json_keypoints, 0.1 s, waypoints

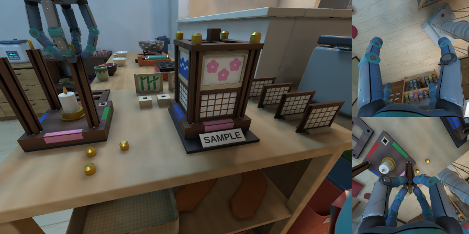R 490 -117 184, -3 -2 -100, -89 46 2, 21, tips 0 -17 122, 16 0 123, 0 17 123, -17 0 122. L 337 381 332, 0 0 -100, 0 -100 0, 126, tips 0 73 123, 73 0 123, 0 -73 123, -73 0 123. Base. Head -41 30. Camera 146 -59 226, 66 -57 -50, -65 -76 0
{"right": {"points": [493.3, -115.2, 304.0, 508.2, -126.3, 183.7, 471.9, -107.6, 184.4], "thumb": [0.0, -17.4, 121.8], "index": [16.3, 0.0, 123.1], "middle": [0.0, 16.8, 122.8], "ring": [-17.1, 0.0, 122.0]}, "left": {"points": [337.6, 381.1, 452.4, 337.4, 308.0, 332.4, 337.4, 454.1, 332.4], "thumb": [0.0, 72.7, 123.1], "index": [72.8, 0.0, 123.1], "middle": [0.0, -72.8, 123.1], "ring": [-72.8, 0.0, 123.1]}, "base": [0.0, 0.0, 0.000], "head": [-0.711, 0.522]}

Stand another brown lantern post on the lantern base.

{"right": {"points": [492.2, -118.0, 338.5, 511.9, -131.3, 218.3, 467.6, -108.4, 218.9], "thumb": [0.0, -20.5, 122.3], "index": [22.0, 0.0, 122.9], "middle": [0.0, 21.1, 122.5], "ring": [-20.3, 0.0, 122.6]}, "left": {"points": [337.3, 380.8, 452.2, 337.2, 307.8, 332.2, 337.2, 453.9, 332.2]}, "head": [-0.701, 0.521]}
